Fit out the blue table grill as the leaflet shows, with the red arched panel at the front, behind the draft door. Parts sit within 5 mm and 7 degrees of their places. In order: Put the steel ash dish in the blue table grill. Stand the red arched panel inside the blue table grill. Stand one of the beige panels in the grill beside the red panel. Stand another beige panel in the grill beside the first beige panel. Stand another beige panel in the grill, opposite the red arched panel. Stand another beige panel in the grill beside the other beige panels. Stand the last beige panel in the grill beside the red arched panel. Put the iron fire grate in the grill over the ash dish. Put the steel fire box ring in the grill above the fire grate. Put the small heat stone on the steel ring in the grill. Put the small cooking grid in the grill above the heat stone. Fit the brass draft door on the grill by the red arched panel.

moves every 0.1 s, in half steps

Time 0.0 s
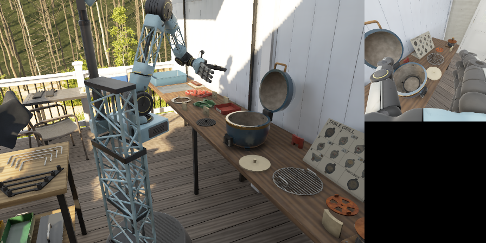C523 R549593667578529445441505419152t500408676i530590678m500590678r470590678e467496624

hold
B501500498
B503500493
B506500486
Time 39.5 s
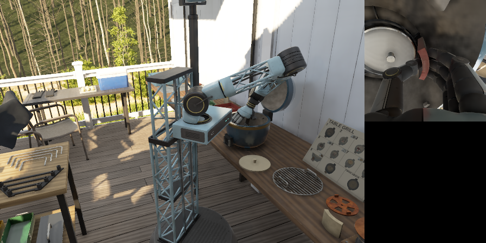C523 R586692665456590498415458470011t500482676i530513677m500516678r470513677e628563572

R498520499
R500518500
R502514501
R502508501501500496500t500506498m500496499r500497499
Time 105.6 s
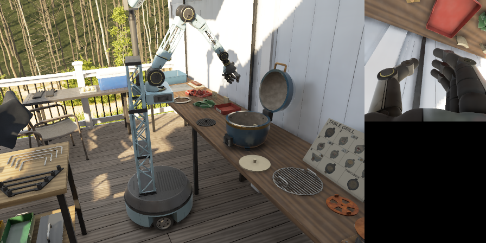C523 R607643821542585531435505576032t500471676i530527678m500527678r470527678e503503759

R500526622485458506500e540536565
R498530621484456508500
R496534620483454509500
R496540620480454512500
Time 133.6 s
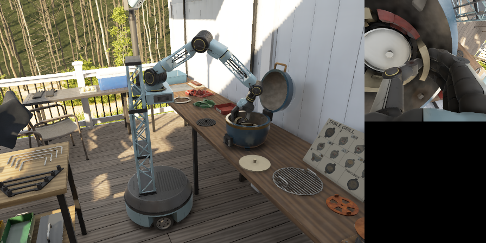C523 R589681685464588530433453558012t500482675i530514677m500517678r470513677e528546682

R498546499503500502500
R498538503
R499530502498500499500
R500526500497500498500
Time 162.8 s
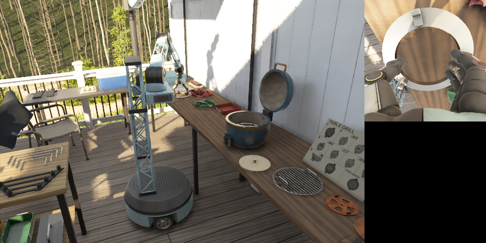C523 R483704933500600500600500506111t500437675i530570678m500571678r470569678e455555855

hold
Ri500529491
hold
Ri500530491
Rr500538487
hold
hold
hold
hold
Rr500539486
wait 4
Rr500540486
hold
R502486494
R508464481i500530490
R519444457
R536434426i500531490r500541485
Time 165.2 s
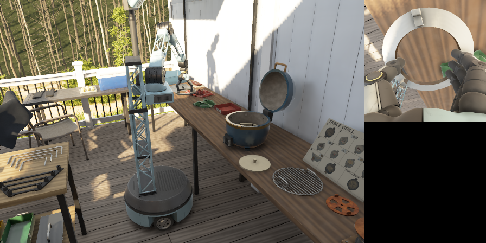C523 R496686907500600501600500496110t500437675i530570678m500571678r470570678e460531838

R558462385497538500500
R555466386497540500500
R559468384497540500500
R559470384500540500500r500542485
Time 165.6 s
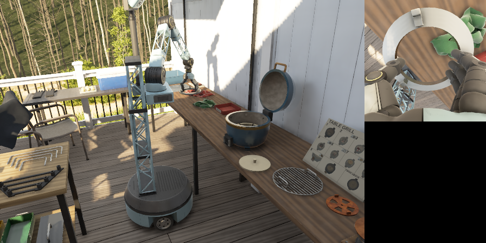C523 R509679882500600500595500468110t500437675i530570678m500571678r470570678e464519826

R559472384500540500500e511462450
R559472384497540500500e511466455
R558474385497540500500e515470453
R558476385498542499500i500530491
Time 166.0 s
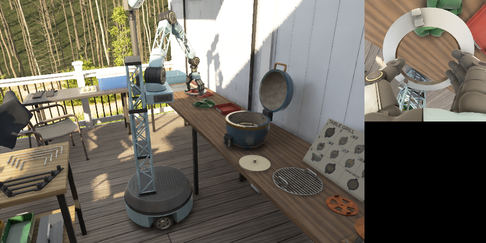C523 R521673858500600501580501441110t500438675i530571678m500571678r470570678e468511815

R558478382498542499500
R559478384497540500500
R561480385499540502500r500541484
R559482384500540500500i500529491
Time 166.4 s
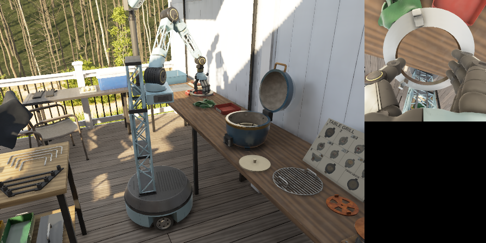C523 R534669833499600501558501419109t500438675i530572678m500571678r470571678e473506804

R558480382498540499500
R556482381498540499500r500540484
R557484384498540499500i500528491
R558484382497540500500
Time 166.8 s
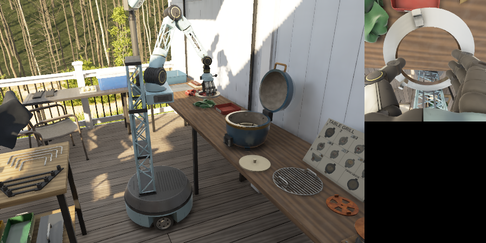C523 R546666807500600502531501405109t500438675i530572678m500571678r470571678e479504795

R558484382497540500500
R558486382498540499500i500528492r500540485
R558486382498540499500
R558488382498540499500i500527492
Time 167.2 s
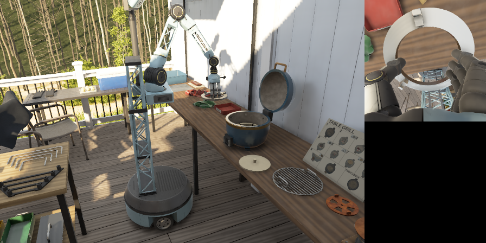C523 R559663782500600501501501400109t500438675i530572678m500571678r470571678e487504788

R555488383498540499500e544514486
R555488383498540499500e547516486
R554490382497540500500
R555492380497540500500
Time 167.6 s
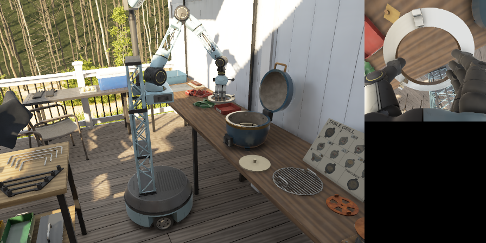C523 R571661757500600501471501404109t500438675i530571678m500571678r470571678e498507784

R555492380498540499500
R552492380498540499500i500526491
R550492379498538499500
R552494380498538499500i500526492
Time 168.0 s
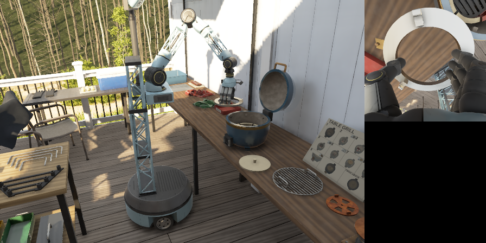C523 R583660731500600501444501417109t500438675i530571678m500571678r470571678e512513778

R552494380498538499500
R550496379498538499500r500539485
R548498379498534499500
R546500378498526499500i500525493r500539486e564548449
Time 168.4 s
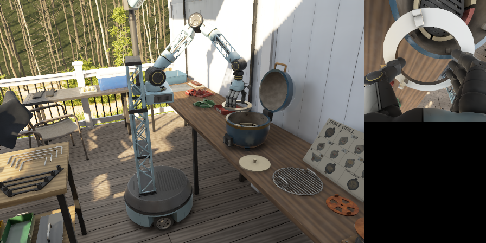C523 R594659705500600501423500436109t500438675i530571678m500571678r470571678e526522769

R544502377500516497500e560548441
R543504376
R534516389498502499500
R524536419
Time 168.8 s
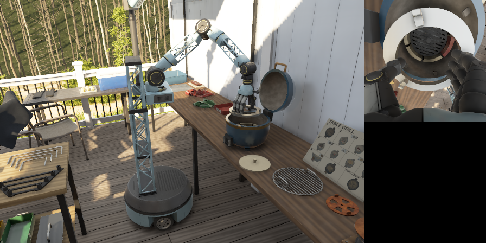C523 R603661678500600501418501442109t500438675i530571678m500571678r470571678e539533754

R515546453i500524493
R507540482
R500526497
hold
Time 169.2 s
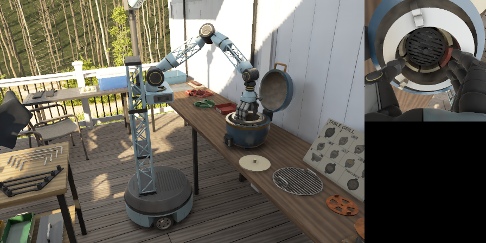C523 R605670672501600500418501442109t500438675i530571678m500571678r470571678e544540749

hold
Ri500524494
hold
Ri500523494
hold
R500498500
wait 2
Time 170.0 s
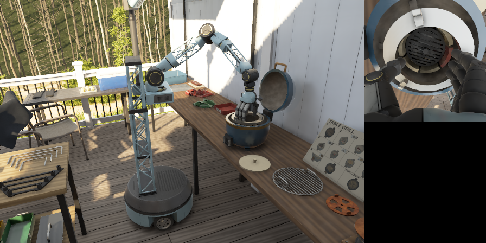C523 R605670672501600500418501442109t500438675i530571678m500571678r470571678e544539749

hold
Ri500522493
hold
hold
hold
Ri500522494
hold
hold
hold
Ri500521494r500538486
hold
Rr500538487
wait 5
Ri500520495
hold
R500504503
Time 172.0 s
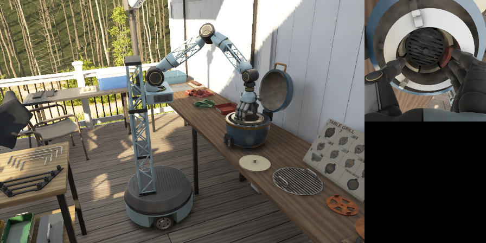C523 R605670672501600500418501442110t500438675i530571678m500571678r470571678e544539749

R500526503
R501546506
R502558504
R502558507
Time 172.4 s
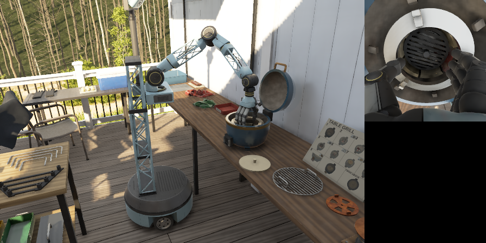C523 R605681673501600500418500442110t500438675i530571678m500571678r470571678e547544748

R502552507
R501542506i500519495r500537487
R499530502
R499522502
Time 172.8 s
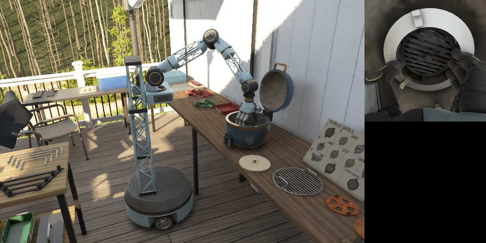C523 R606690674501600500418501442110t500438675i530571678m500571678r470571678e550549747

R498516499
R500514500r500536487
R499510502
Rt500484498i500505499m500497500r500513496
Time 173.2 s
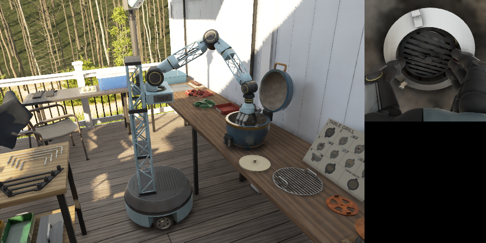C523 R606691674501600499418500442110t500438675i530571678m500571678r470571678e550550746

Rt500493500i500497500m500495500r500500499
Rt500496501i500495500m500494500r500496500
Ri500494500m500495500r500494500
Ri500499500m500499500r500498500
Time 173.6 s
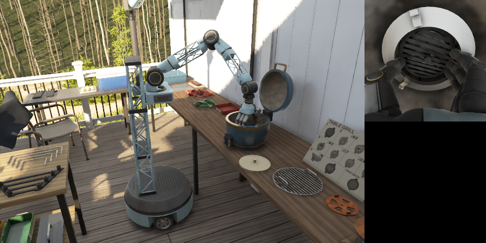C523 R605692674501600500418500442104t500437676i530566678m500564678r470566678e551550746

Rt500508501i500495501m500494501r500494501
Rt500518500i500489501m500489501r500490501
R498500499t500526498i500485501m500485500r500486501
R497496498t500522498i500487500m500487500r500487500
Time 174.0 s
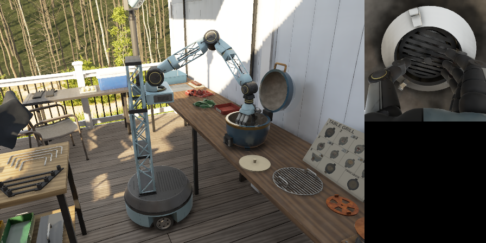C523 R605692674501600500418500442074t500455676i530555679m500552678r470555679e551551746

Rt500487499i500503499m500505499r500503499
hold
Rm500509500
Rt500491500i500503500r500503500
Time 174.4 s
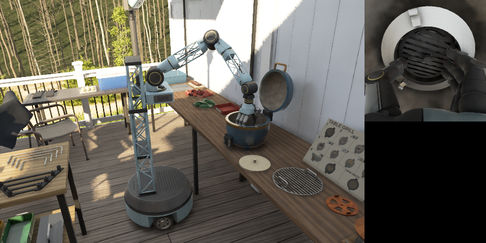C523 R605692674501600500418501442095t500441675i530559678m500559678r470559678e551550746

hold
hold
R501498496t500501500i500498500m500498500r500498500
R502496491
R504496488
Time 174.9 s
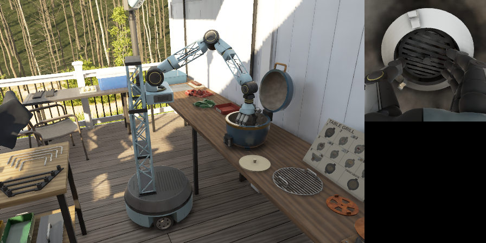C523 R605691673501600500418501442096t500439676i530559678m500559678r470559678e551550745

R505496491
R503498492
R502498494
R501498496
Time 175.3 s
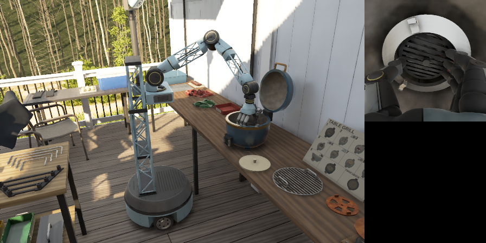C523 R606691671501600500418501442095t500439676i530558678m500558678r470558678e551551744

R501498496
hold
Ri500501500
hold
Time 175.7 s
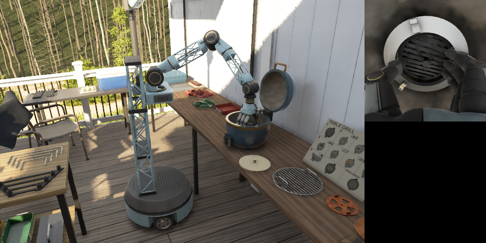C523 R606691671501600500418501442096t500439676i530558678m500558678r470558678e551551744

hold
R498478503t500499500i500502500m500501500r500501500
R496454505
R494424508
R494402511t500502500i500498500m500498500r500498500
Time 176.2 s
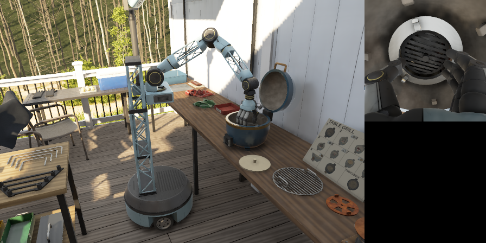C523 R606682672501600500418501442096t500439676i530559678m500559678r470559678e548545746

R495386509t500506500i500494500m500495500r500494500
R496384502497500495500t500509500i500491500m500491500r500491500e455440528
R507408469487498474500t500511500i500489500m500490500r500489500e451438520
R519440438478498454500i500489500m500489500r500489500e443432491
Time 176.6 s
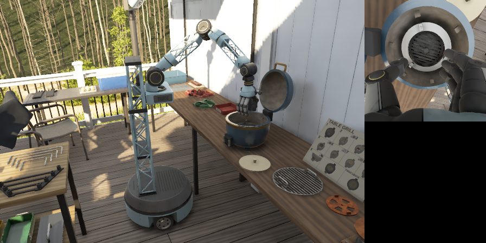C523 R606659670510599496419505442081t500446676i530551678m500551678r470550678e537531751

R522468415474492456500t500508500i500489500m500489500r500489500e456448459
R522490408474486469500t500509500i500488500m500488500r500488500
R528506407475480477500t500511500i500488500m500488500r500488500
R528516394473476486500t500512500i500489500m500490500r500495500
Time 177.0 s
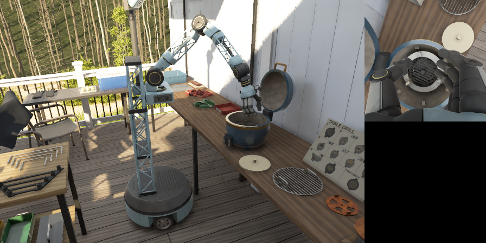C523 R612655651535592481428514432058t500456676i530537678m500537678r470537678e531524739

R521526381474474494500t500511500i500495500m500495500r500495500
R513540378478472508500t500505500i500497500m500497500r500496500
R502552379485472519500t500501500m500499500r500499500
R486566389495470529500t500505499i500496499m500496499r500497499e556592432
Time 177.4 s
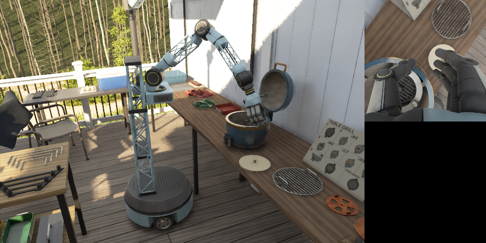C523 R615662626536590474443499418044t500465676i530531678m500532678r470532678e537533722

R471576398501470537500t500502500i500499500m500499500r500499500e556604432
R460588412507472539500t500503500i500499500m500498500r500498500
R452596429511476537500t500507498i500497499m500496499r500496499
R451606446514478534500t500501500i500501500m500501500r500500501
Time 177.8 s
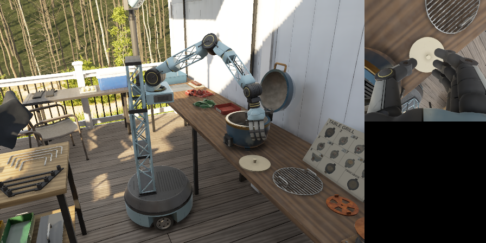C523 R606681607514598484463490407037t500468675i530529678m500529678r470530678e547556705

R457608464516480528500t500499500r500501500
R472598480512486520500t500497501
R483576489507490511500
R494546498502494504500
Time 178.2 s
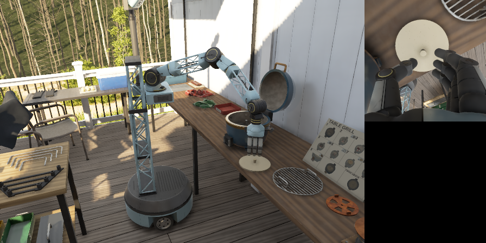C523 R599701602499600494476494403039t500468676i530530678m500531678r470530678e550575693

R497522500
hold
R500502500500500500500
R500500500
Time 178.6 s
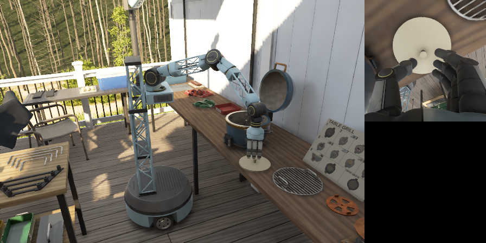C523 R599704602499600494477494403040t500468676i530531678m500531678r470531678e550578692

R500500500
R503502502
R509520507
R514540511t500502500i500499500m500498500r500499500
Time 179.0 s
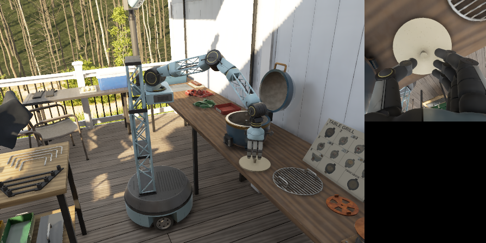C523 R600705602499600494477494403040t500468676i530531678m500531678r470531678e551579692

R511544509m500499500
R505536504t500507498i500497499m500497499r500497499e509530502
R499528502t500500501i500501500m500500501r500501500
R499524502t500504499i500498500m500497500r500498500
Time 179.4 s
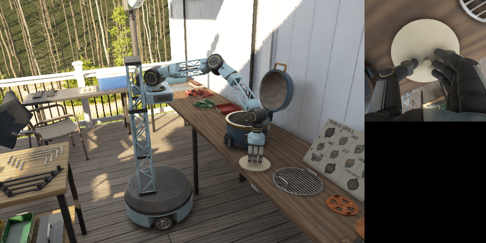C523 R601714603498600494477494403034t500471675i530529677m500529678r470529677e552586692

R500512500t500498501i500500501m500500501r500500501
Rt500500501m500498500
Rt500503501i500496500m500495500r500496500
Ri500495500r500495500
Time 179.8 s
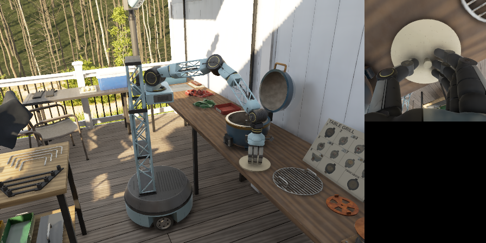C523 R601715604499600495477495403031t500472675i530528678m500527678r470528678e552586692

Rt500504501i500495500m500495500r500495500
Rt500504500i500495500m500500499r500495500
Rt500505500i500495500r500495500
Rt500505500i500495500r500495500
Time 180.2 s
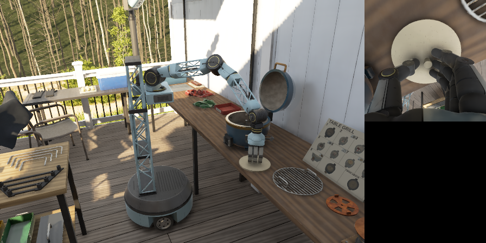C523 R602715604499600495477495403029t500474676i530523678m500526678r470523678e552586692

Ri500495500r500495500
Rt500504500i500495500r500495500
Rt500504500i500495500m500500501r500495500
Rt500504500i500495500r500495500
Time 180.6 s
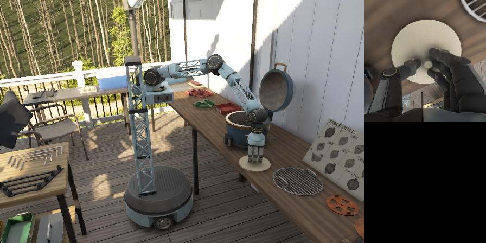C523 R602715604499600495477495403025t500478675i530516678m500527678r470516678e552586692

R498508499t500504500i500495500r500495500
Rt500504500i500495500m500500499r500495500
Ri500495500r500495500
Rt500503501i500495500r500495500
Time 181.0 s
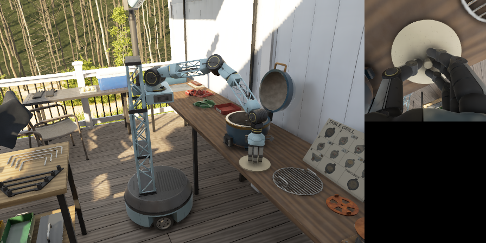C523 R602715604499600495477495403022t500482675i530511678m500527678r470511678e552586692

Rt500503501
Rt500503501
Rt500504500
Rt500505500
Rt500505498i500497499m500497500r500497499
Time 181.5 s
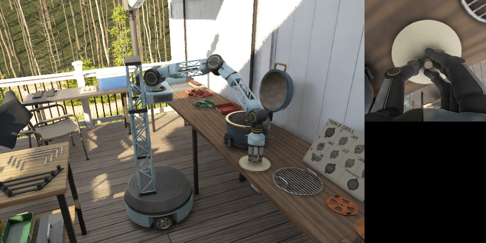C523 R602715604499600495477495403019t500486676i530507678m500528678r470507678e552586692

Rt500513494i500492497m500492498r500492497
Rt500521489i500488494m500487496r500488494
Rt500521489i500489495m500486496r500489495
Rm500484495
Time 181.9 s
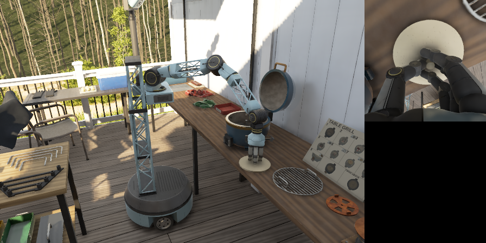C523 R602716604499600494477494403013t500492673i530495673m500529678r470495673e552586692

R497498498t500516492m500482495
R498486499
R498470499i500499500m500481494r500499500
R498446499m500480494
